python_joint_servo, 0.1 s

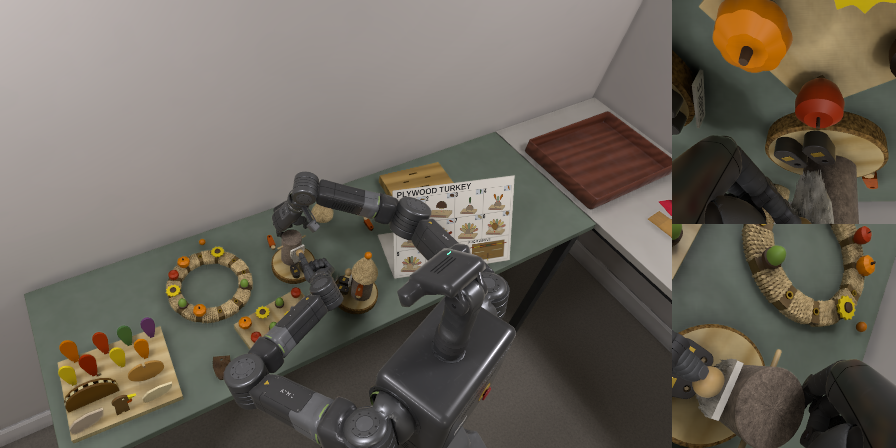R joints 82 26 -65 69 64 -87 -26, 614 -192 122, 1 -49 -87, 52 74 -41, 33, tips 15 14 124, 15 81 125, 7 44 74, -10 40 66, -21 39 60. L joints 71 10 -89 98 18 -56 -79, 533 -141 100, 95 -32 -1, 17 48 86, 0, tips 13 -38 125, 17 -48 124, 6 -44 70, -10 -40 63, -22 -40 56. Torso joints 270. Base. Camera -101 593 1374, 38 -53 -75, -76 -65 7
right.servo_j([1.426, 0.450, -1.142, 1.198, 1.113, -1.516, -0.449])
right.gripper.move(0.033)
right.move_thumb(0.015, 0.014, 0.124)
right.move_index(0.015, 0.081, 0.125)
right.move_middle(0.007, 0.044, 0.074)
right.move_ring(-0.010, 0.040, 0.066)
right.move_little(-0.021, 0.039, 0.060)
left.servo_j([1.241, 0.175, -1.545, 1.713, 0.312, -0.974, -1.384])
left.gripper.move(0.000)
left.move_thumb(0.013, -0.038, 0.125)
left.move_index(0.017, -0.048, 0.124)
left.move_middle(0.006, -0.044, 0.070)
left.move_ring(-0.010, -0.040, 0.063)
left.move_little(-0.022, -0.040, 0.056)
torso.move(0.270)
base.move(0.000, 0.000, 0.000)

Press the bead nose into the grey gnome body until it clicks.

right.servo_j([1.428, 0.436, -1.142, 1.174, 1.139, -1.527, -0.490])
right.gripper.move(0.016)
right.move_index(0.022, 0.062, 0.123)
right.move_middle(0.007, 0.043, 0.074)
left.servo_j([1.248, 0.173, -1.540, 1.695, 0.313, -0.973, -1.387])
left.move_thumb(0.015, -0.048, 0.122)
left.move_index(0.018, -0.042, 0.122)
left.move_little(-0.021, -0.039, 0.056)
